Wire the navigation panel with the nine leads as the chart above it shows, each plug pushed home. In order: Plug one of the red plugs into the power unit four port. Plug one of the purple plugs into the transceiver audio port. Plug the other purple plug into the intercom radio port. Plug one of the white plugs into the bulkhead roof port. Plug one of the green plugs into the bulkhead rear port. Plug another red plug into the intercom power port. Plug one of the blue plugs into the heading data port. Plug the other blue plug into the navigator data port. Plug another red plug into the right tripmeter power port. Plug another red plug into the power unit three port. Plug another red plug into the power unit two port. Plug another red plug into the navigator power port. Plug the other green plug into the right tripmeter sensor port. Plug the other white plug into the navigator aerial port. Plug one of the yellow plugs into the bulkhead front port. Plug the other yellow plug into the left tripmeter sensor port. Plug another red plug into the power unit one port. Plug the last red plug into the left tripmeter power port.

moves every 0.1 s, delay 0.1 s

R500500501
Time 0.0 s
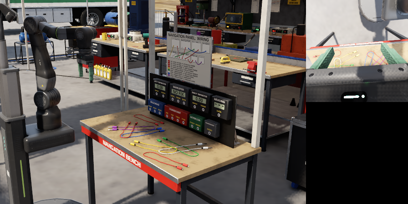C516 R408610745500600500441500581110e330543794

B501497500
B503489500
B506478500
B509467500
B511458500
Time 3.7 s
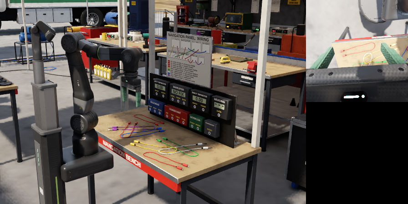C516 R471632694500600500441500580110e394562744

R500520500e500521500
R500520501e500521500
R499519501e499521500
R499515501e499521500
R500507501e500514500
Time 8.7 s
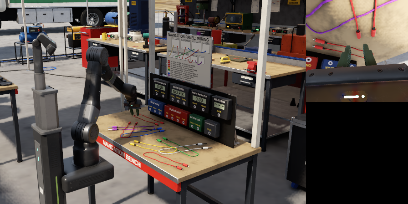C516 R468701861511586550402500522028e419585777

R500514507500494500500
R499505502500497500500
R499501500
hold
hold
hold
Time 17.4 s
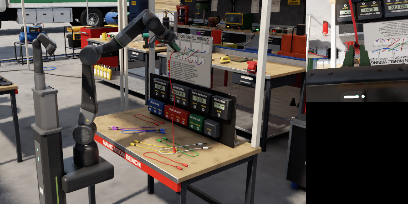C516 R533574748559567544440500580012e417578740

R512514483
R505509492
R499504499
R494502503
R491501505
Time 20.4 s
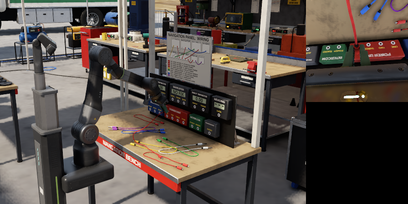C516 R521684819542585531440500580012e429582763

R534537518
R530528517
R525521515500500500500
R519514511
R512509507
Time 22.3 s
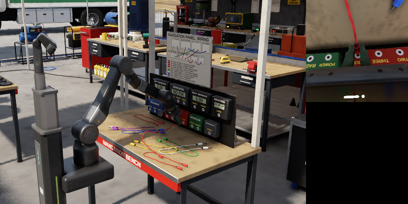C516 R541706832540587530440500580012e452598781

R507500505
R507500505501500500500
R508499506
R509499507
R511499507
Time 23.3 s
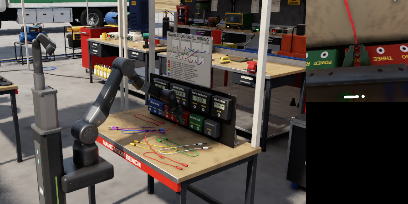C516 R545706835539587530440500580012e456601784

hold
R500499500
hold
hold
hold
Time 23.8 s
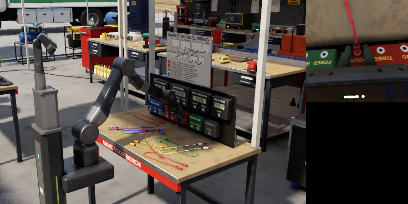C516 R545706835540586530440500580028e455601784

R498498498
R496495497
R493490495
R484483492500495500500
R473478489500488500500
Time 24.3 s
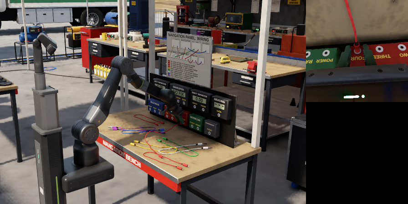C516 R543703834540586531440500580028e453599782

R461477489500479500500
R451481492500470500500
R443488498500463500500
R439495504500460500500
R437500508500460501500
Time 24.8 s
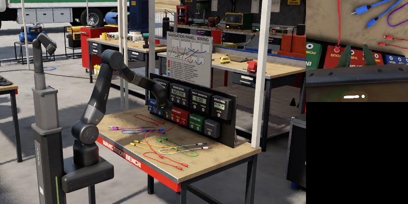C516 R519694831521586546409501541028e441588770

R436503510500460501500
R435504511500459501500
R435504510500459501500
R436505509500460501500
R436505508500460501500
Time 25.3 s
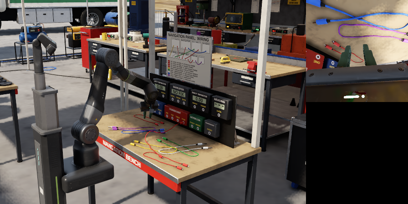C516 R485696836485586548405501468028e434585768

R436505508500460501500
R438505507500460501500
R440506505500461501500
R445508504500462500500
R455513503499466500500
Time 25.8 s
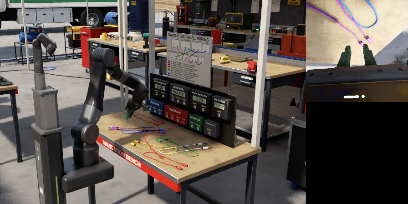C516 R452699840456586526450501413028e428586775

R466517501499472501500
R480516500500480501500
R490512499501488500500
R496506498500495500500
hold
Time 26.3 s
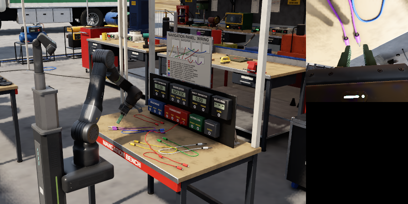C516 R439706841450586506488500401028e427589785

hold
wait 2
R498506500500498500500
R495513499500496499500
R492519499500495498500
R491520499500495498500
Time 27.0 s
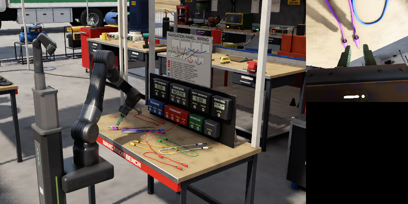C516 R438710840450587504492500400028e427591788

R493518499500496498500
R494513499
R495508499
R497506499500500500472
R498503499
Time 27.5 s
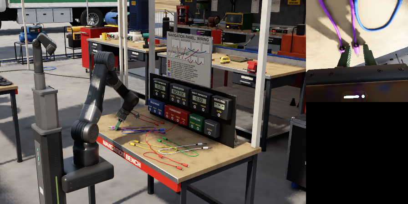C516 R435718840452588502496500400028e427594793

hold
R499500499
hold
hold
R500499499
R502494499
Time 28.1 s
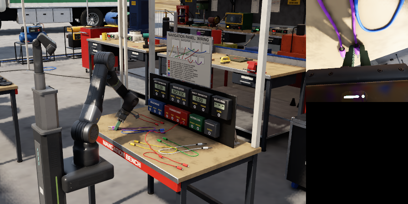C516 R434719841452588502496500400012e427594794

R504485499
R508473497501503500500
R513462495500506500500
R520454491500513501500
R526451488500519501500
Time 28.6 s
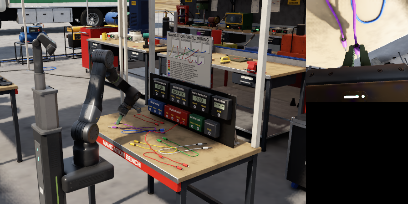C516 R439706839452588505490500401012e425590786

R529449485500524501500
R531449484500526501500
R532450483501526501500
R533453483501526501500
R537462480500526500500
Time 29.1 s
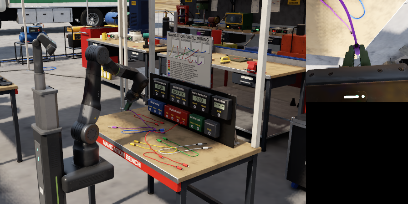C516 R456679831458586527446500416012e421581764

R543474477500526500500
R549486474500527501500
R554495472501527501500
R556499470501526500500
R556500469500526499500
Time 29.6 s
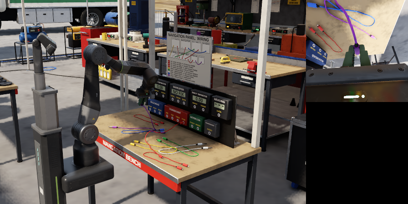C516 R481669818475585545412500452012e420579753

R556500469500527499500
R556500469500527500500
R556501468501527500500
R556502468501527499500
R554508469500527499500
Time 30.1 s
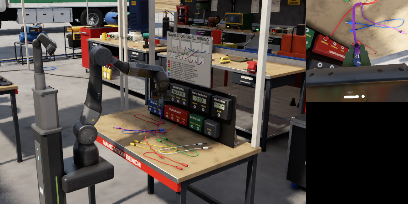C516 R512669801499585553400499500012e428580751

R552515471500527499500
R550525472500527499500
R549531472500526499500
R547535472500526499500
R546536473500527499500
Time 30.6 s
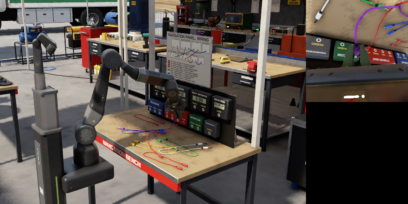C516 R540680785525584548412499547012e441584750

R545535475500526498500
R544534478500524498500
R540531489500518499500
R535528501500511499500
R529523511500505499500
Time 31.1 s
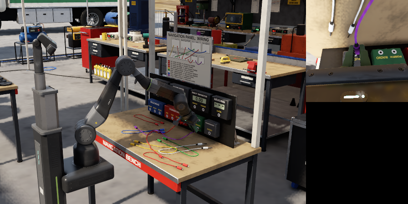C516 R563698774543584534438499579012e460594752

R522519515
R514513513
R508508508
R502503504
hold
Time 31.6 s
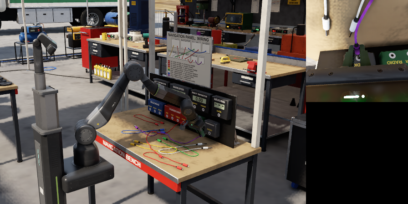C516 R572706779544583533440500580012e470602757

hold
R499499500
hold
hold
hold
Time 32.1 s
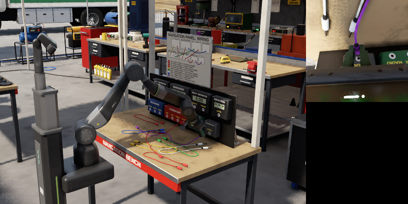C516 R572706780544583533440500580012e471602757

hold
R501499503498501502500
R504498504496501505500
R505498505496501505500
R505499505497501503500
R506499506
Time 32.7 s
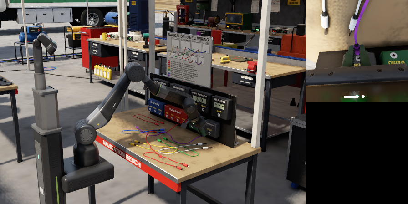C516 R574706781540587529441500581012e472604759

R507499506
R508499506
R509499507
R511499509
R512499509
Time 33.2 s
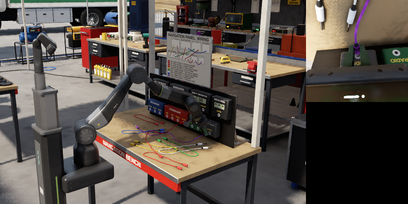C516 R578706784539588528441500581012e475607761

R512500510
R511500509
R507499506
hold
R508500506501500498500
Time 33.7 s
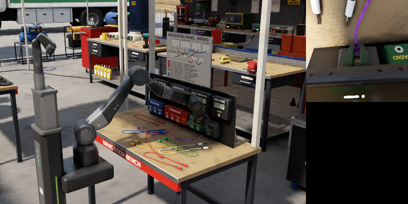C516 R581706786537589527441500581012e478610763

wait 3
R504499503
R501499500501500498516
R500499500
hold
hold
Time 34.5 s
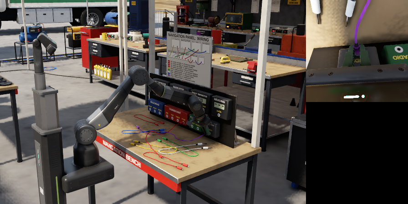C516 R581706786538588528441500581013e477609762

R498498500
R495494498
R492489495
R483482491500498499500
R473478489500495500500
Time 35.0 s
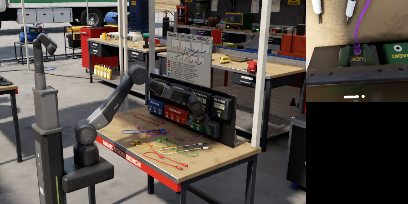C516 R580704785539588528441500581028e476607761

R462477491500491500500
R454481496500487500500
R450487507500485500500
R449494520500484500500
R449499530500483501500
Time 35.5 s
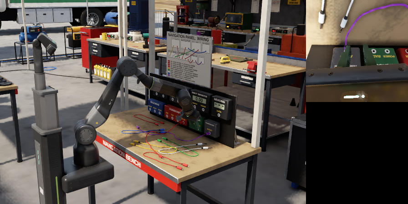C516 R560694783534587535427501569028e460594756

R449502535500482501500
R449503536500483500500
R449503536500483500500
R449502536500483500500
R449503536500483501500
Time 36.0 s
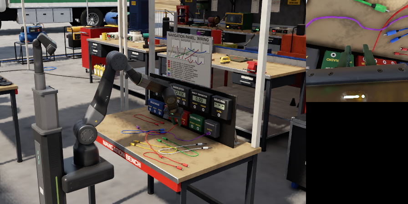C516 R533695801521588543410501543028e447588759

R449503536500483501500
R449503535501483501500
R449502535501483500500
R450503535500483500500
R450503535500483500500
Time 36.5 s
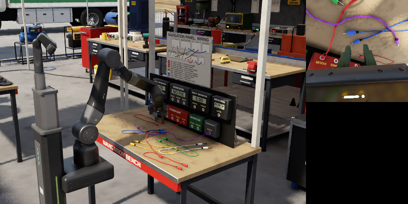C516 R506697820507588548401501513028e436585764

R451503533500484501500
R453504532501484501500
R457506531501484501500
R466512526500486500500
R476516520500488500500
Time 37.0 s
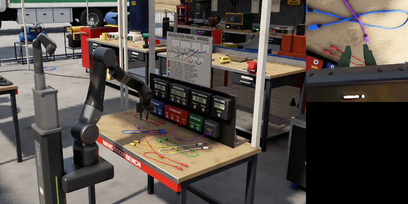C516 R480700838492588548402500482028e430584770

R487516513501492500500
R494512507501495501500
R498506502
R500501500500499500500
R500499499
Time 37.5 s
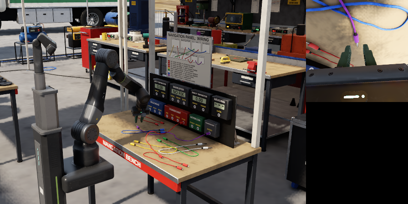C516 R473707845485587546405500469028e432587777

hold
R500500499
R500505501
R499512503500499500500
R498518505500498500500
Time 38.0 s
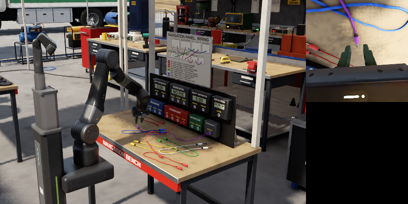C516 R474708845485587546405500469028e433588777

R498521506500498500500
R498518506
R497513505501499500500
R497509503
R498506502500500500472
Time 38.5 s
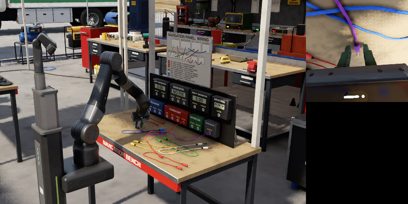C516 R473718849483587546406500466028e437592784

hold
R499500500
hold
hold
hold
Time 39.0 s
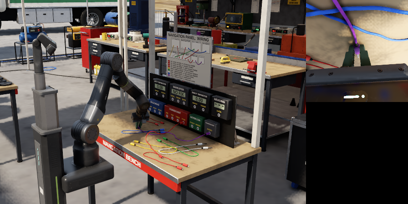C516 R472719849483587546406500466012e438593786

R500499499
R500494498
R501486496
R504473492500502500500
R508462489500505500500
R514454485500510500500
R520451483500514500500
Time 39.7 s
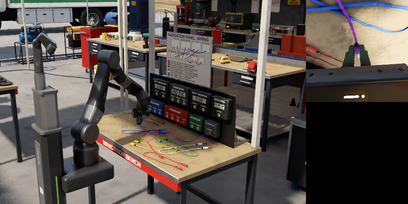C516 R474708846485587546405500469012e434588778

R525450481501518500500
R528451480500520500500
R532459477500521500500
R538471473500521499500
R544485468500521499500
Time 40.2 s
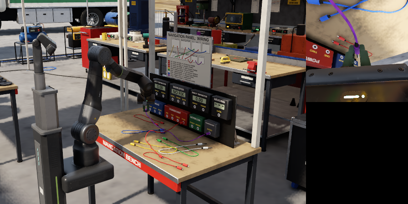C516 R488683836501587549400500502012e424581762

R548494465500521500500
R550498463500521500500
R550500462500521499500
R549505462500521499500
R548511463500521499500
